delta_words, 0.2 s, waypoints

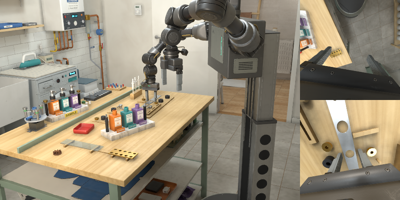R -13 688 2172, 0 100 0, -91 0 40, 48. L 82 374 1386, 0 100 0, 48 0 -88, 110. Base. Camera 709, -1 30 95, 100 3 0

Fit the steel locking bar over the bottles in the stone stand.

R right 0 close 39 L right 0 B500500500
